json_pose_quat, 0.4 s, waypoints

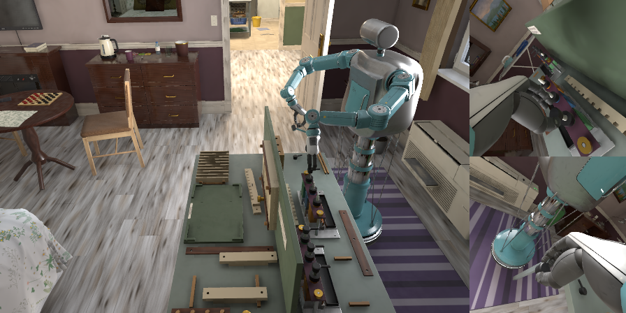R 369 -210 97, 3 -4 -100, -71 70 -5, 22, tips 15 27 124, 21 63 125, 4 64 126. L 568 417 209, -4 0 -100, -23 -97 1, 31, tips 15 -24 124, 21 -69 125, 4 -70 125. Base. Camera 1141 1562 1050, -16 -83 -54, -98 20 -2
{"right": {"position": [0.369, -0.210, 0.097], "rotation": [0.009, -0.385, 0.922, -0.024], "gripper": 0.022, "thumb": [0.015, 0.027, 0.124], "index": [0.021, 0.063, 0.125], "middle": [0.004, 0.064, 0.126]}, "left": {"position": [0.568, 0.417, 0.209], "rotation": [0.002, 0.993, -0.116, -0.020], "gripper": 0.031, "thumb": [0.015, -0.024, 0.124], "index": [0.021, -0.069, 0.125], "middle": [0.004, -0.070, 0.125]}, "base": [0.000, 0.000, 0.000]}

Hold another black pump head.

{"right": {"gripper": 0.007, "thumb": [0.015, 0.032, 0.123], "index": [0.021, 0.061, 0.124], "middle": [0.004, 0.061, 0.125]}, "left": {"position": [0.567, 0.417, 0.208], "rotation": [0.001, 0.993, -0.116, -0.011], "gripper": 0.008, "thumb": [0.015, -0.036, 0.124], "index": [0.021, -0.058, 0.125], "middle": [0.004, -0.058, 0.125]}}
